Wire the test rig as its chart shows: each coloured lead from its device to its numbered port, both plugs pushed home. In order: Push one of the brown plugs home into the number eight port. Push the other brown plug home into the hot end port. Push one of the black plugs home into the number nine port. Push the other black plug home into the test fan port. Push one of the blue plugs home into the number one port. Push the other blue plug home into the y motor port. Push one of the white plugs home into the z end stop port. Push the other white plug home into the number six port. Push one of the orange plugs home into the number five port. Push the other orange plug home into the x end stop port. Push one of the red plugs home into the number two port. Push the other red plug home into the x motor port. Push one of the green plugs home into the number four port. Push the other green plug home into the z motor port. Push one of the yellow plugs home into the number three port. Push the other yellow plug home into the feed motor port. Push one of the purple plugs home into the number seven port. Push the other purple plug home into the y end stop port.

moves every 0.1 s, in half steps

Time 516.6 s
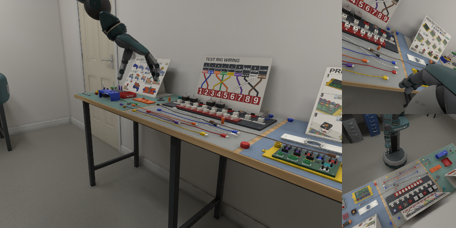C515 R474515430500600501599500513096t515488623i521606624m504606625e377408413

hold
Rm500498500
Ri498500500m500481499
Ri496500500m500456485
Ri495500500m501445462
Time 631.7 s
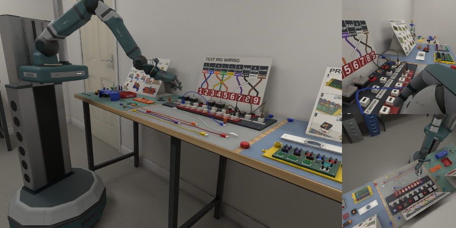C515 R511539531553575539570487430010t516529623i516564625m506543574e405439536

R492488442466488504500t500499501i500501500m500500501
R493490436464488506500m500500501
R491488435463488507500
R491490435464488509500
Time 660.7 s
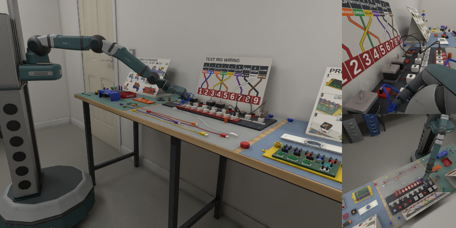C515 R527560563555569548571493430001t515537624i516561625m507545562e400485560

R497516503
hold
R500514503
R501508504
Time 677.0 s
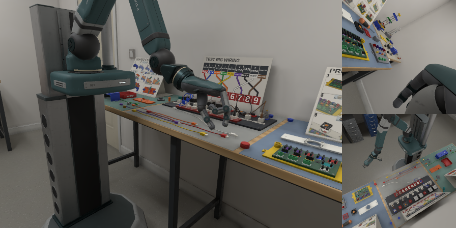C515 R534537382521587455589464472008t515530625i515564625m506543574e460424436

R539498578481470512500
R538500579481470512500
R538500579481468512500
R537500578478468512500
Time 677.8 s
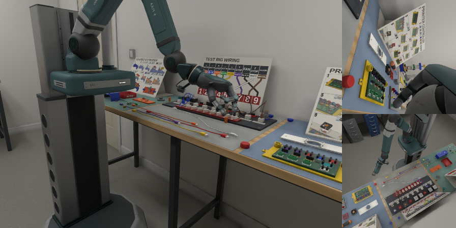C515 R548536412531575442595478522008t515530625i515564625m506543574e466423449

R536512581477468508500
R535522579477470508500
R537536578479470506500
R537550578477470505500
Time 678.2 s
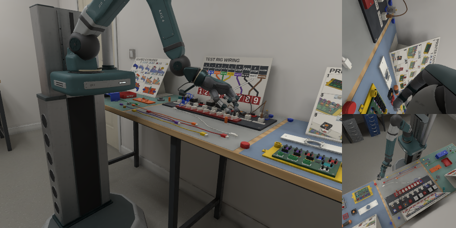C515 R555540428541567438588488545008t515530625i515564625m506543574e472426455

R534562575477472505500
R529566566481474504500
R522558553486480502500
R517544542487484501500
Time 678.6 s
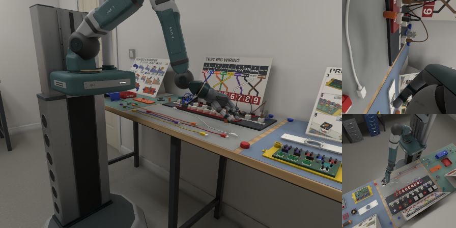C515 R562552441550559437579498561008t515530625i515564625m506543574e482436459

R509524524
hold
hold
hold
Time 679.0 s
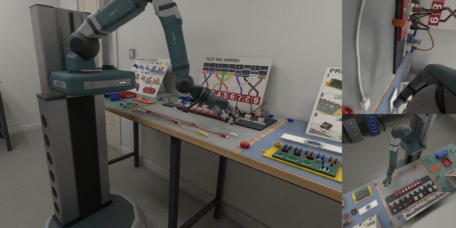C515 R563555444553557437576500564008t515530625i515564625m506543574e484439460

R496528501t500498500i500502500
R491554502
R493564501
R496552501
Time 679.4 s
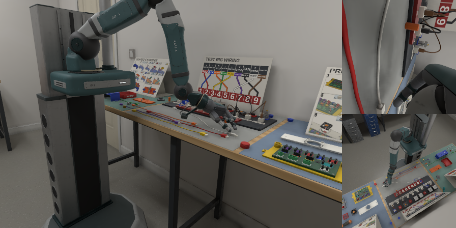C515 R562564444553557437577500564011t515528625i515565625m506543574e489446460

R497530500
R497512500
hold
R500504500
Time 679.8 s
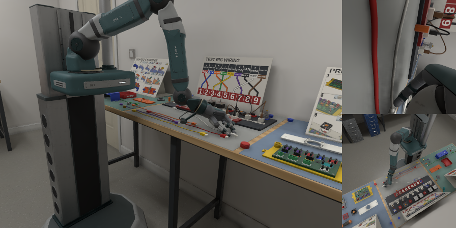C515 R561567444553557437577500564011t514529625i515565625m506543575e491449459

Rt501506499i500496500
Rt501506500
Rt501506500i500495500
Rt501504500i501494500
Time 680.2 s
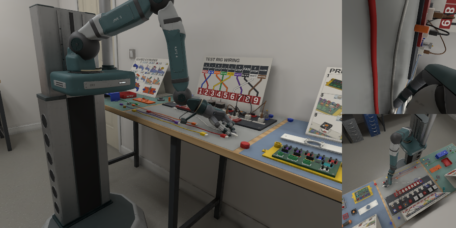C515 R562567444553557437576499564005t514534625i515564626m506543574e491449459

Rt501505500i501493500
Rt501505500i501492500
Rt500505500i501491499
Rt500501499i501493498
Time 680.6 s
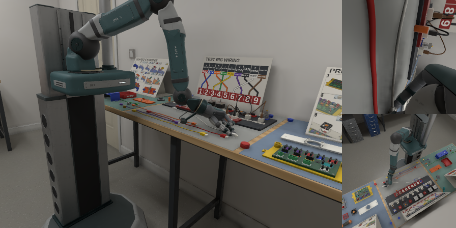C515 R562567444553557437576499565000t514537625i515561627m506543574e491449460

Rt501506497i502489496m500500499
Rt502512495i503484494m500500497
R497500497t502515495i503481493
R497478497m500500497
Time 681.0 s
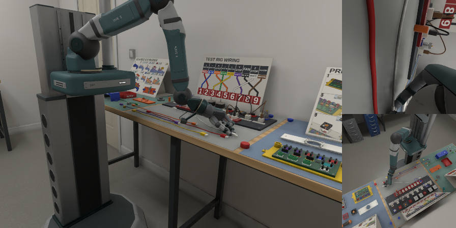C515 R561567444553557437576500564000t515538624i516559626m506543572e491449460

R497450497m500500497
R499436499t501510497i502487496m500500497
R500444500t501506498i501491497m500500497
R501468499t501507498m500500497
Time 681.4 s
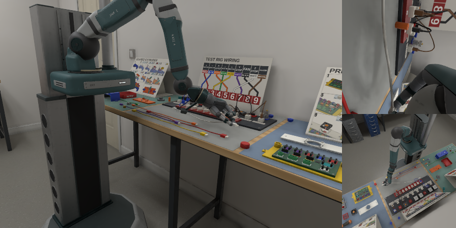C515 R561556444553557437576500564000t515536624i516559626m506544568e485440460

Rm500500497
Rt501509498i501492498m500500497
hold
R500504500
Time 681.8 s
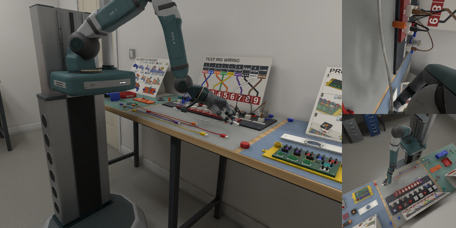C515 R562555444553557437577500564000t515537625i515559626m507544565e484439460

R500526500
R500552500
R500560500
R500552500
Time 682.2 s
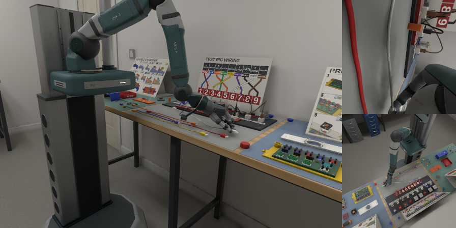C515 R562565444553557437577500564000t515537625i515559626m507544565e489445460

R499530501
hold
Rt501509497i502490497m500501499
Rt501510496i502489496
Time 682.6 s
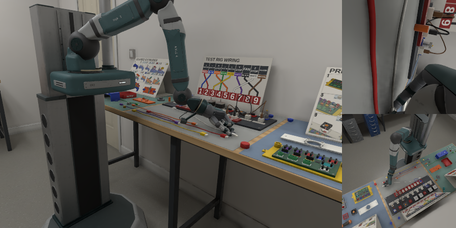C515 R562567444553557437577500564000t515537625i516559626m507544565e490449459

Rt501508497i501491497
Rt500503499i500497499m500499500
Rt500499500i500501500m500499501
Rt500497500i500503500
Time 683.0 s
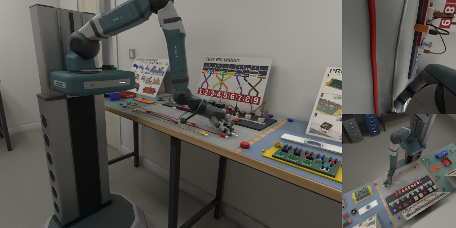C515 R561567444553557437577500564002t515535625i515560626m507544565e490449459

Rt500495500i499505500
Rt500490500i499510499m500500502
Ri499510499
Rt501495500i500509499m500500507
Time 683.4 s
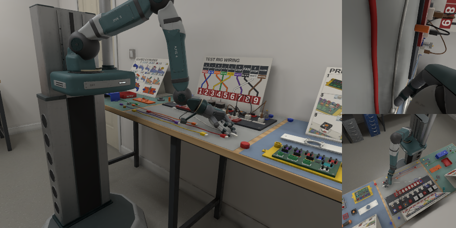C515 R561568444553557437577500564014t514527624i515568625m507544567e490449459

Rt501498500
Rt502499500i500502500
Rt502504499i501498500m500500503
Rt502510498i501492499m500500499
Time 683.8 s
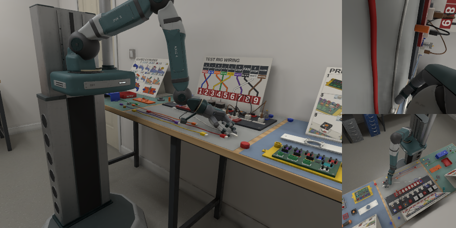C515 R561567444553557437576500564014t514528624i515571625m507543573e490449459

Rt502515496i502486497m500500497
hold
R500496500t501507498m500500497
R500474500t500504500i500497500m500500497
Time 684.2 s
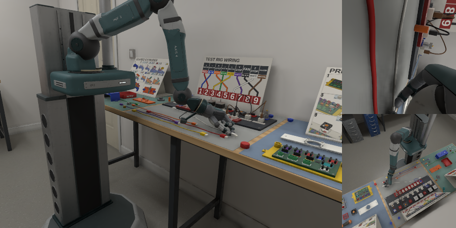C515 R561567444553557437576500564000t516538622i516561623m507544569e490449460

R501450499t500502500i500499500m500500497
R499440499t500498501i500503501m500500497
R499448499t500497501i500503501
R500468500
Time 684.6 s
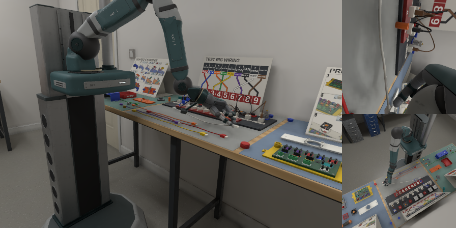C515 R561556444553557437577500564003t515536623i516564624m507544566e485440460

Rt500494501m500500501
Rt500491502i499502501m499500506
Rt500492501
R499496499t500498501i499499501m500500507
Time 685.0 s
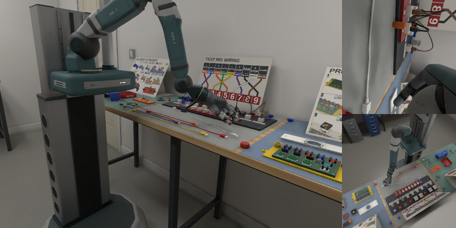C515 R561555444553557437576500564012t515528624i515567625m506543571e484439460

R500474500t500505499i500497499m500500503
R500450500t500502500i500499500m500500502
R500430500i500499500
R499424499
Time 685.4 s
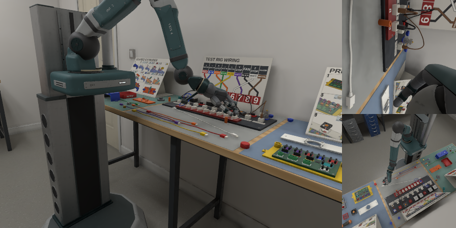C515 R561545444553557437576500564009t515531624i515565626m506543574e479432461

R501432499
R501448499
R501472499
hold
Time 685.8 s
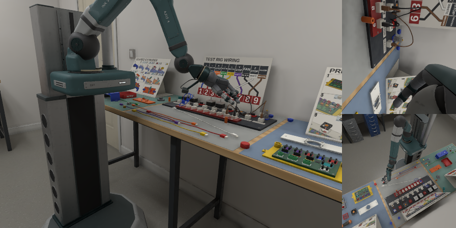C515 R562536444553557437577500564009t515530624i515564626m506543574e472425462

R499500499
hold
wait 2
B496500499
B483500496
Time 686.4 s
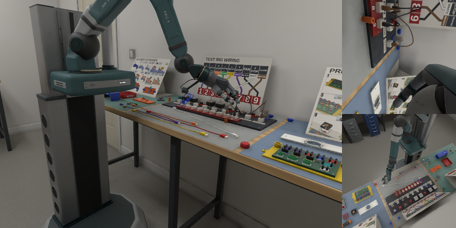C515 R561536444553557437577500564009t515530624i515564626m506543574e471425462

B467500491
B454501488
B450501487
R500500500 B455500489
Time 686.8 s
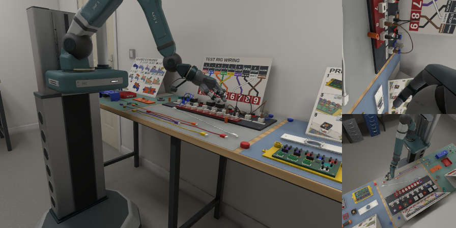C515 R548536450551557436579500562009t515530624i515564626m506543574e459425471

B468500494
hold
hold
hold
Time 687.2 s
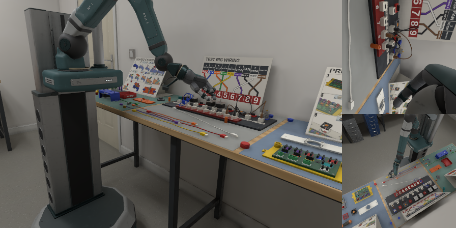C515 R541536455550557435579500561009t515530624i515564626m506543574e453425476

hold
hold
hold
hold
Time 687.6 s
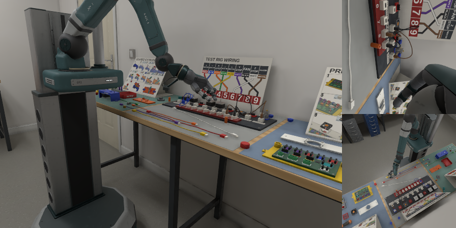C515 R542536454550557435579500561009t515530624i515564626m506543574e453425476

hold
R501500499
R519500488500502500500
R539500477
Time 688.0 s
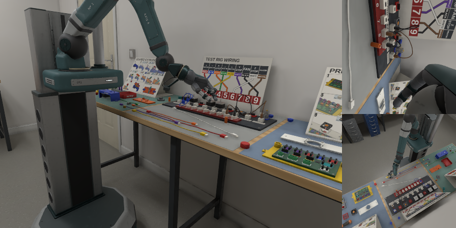C515 R543536453550557435579500561009t515530624i515564626m506543574e454425476

R556506467500504500500
R565514462500504500500
R565534462500504500500
R558552468500504500500
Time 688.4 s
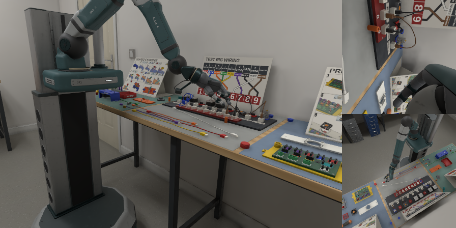C515 R556539446548557433581500558009t515530624i515564626m506543574e460433473

R540566479
R522566488
R510558496
R504544499
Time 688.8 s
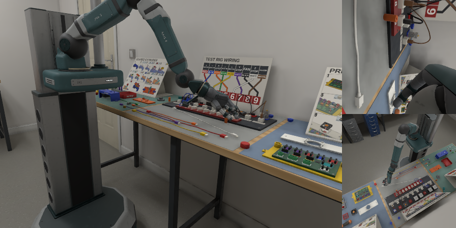C515 R562552443547557433582500557009t515530624i515564626m506543574e468444470

R503524500
R500508500
hold
hold
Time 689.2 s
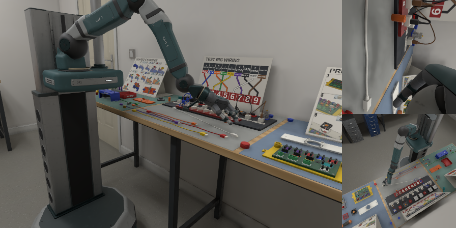C515 R562555443547557433582500557009t515530624i515564626m506543574e470447470

R503528500t500498500i500501500
R504554499
R503564497
R501552499
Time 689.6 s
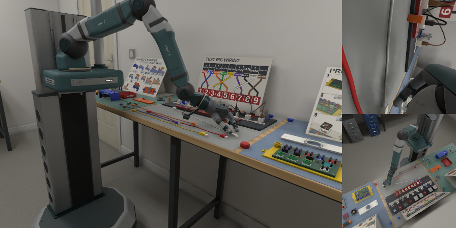C515 R563565442547557433582500557011t515528624i515565626m506543574e473453469

R499532501
hold
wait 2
Rt501505500i501495500
hold
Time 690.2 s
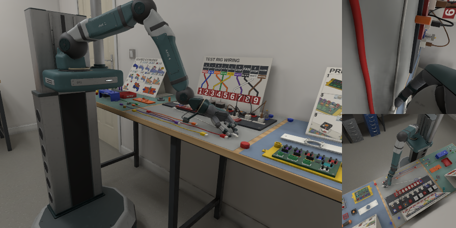C515 R563567443547557433582500557010t515529624i515565626m506543574e475457469

Rt501505500i501494500
Rt501505500i501493500
Rt500505500i501492499
Rt500505500i501491499
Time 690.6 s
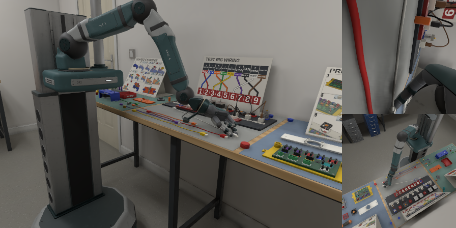C515 R563567443547557433582500558002t515535625i515561627m506543574e475457469

Rt500505500i501491499
Rt500503499i501492498
Rt501509496i502488495m500500498
Rt502514494i503483493m500500497
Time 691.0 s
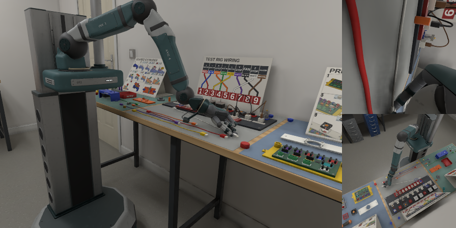C515 R563567443547557433582500558000t515536625i516559627m506543573e475457469

R497492497m500500497
R497468497501502501500t502514495i503483494m500500497
R499438499507504499500t501512496i502486495m500500497
R500418500514508498500t501507498i502491497m500500497
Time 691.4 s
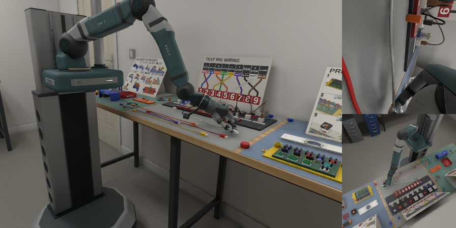C515 R563561443547558433583499556000t515536624i516558626m506543570e472452469

R500416497521512497500t501506499i501492498m500500497
R502428496527516497500t501507498m500500497
R500440497528518495500m500500497
R500446497528518495500m500501498
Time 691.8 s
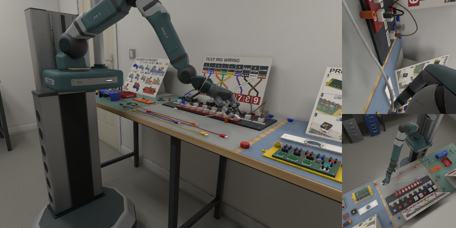C515 R563547443542568440588488547000t515535624i516558626m506544566e466440470

R500450497528518495500
R502456496527516497500
R500464497521514497500
R500472497516510496500
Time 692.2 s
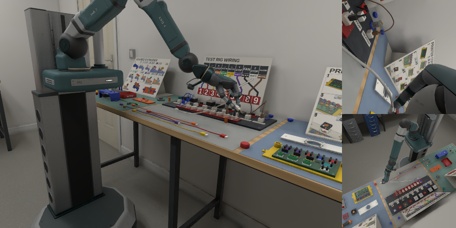C515 R563538443537578449592478533001t515535624i516558626m506545565e461434470

R499482499511508498500
R501490499
hold
R500500500
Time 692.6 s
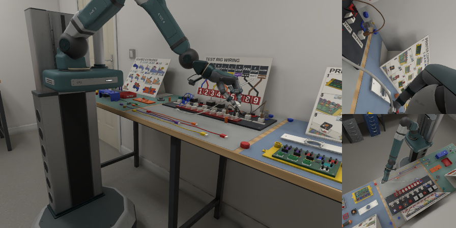C515 R563536443536580452592475529001t515535624i516558626m506545565e460433470

hold
hold
hold
hold
B497500500
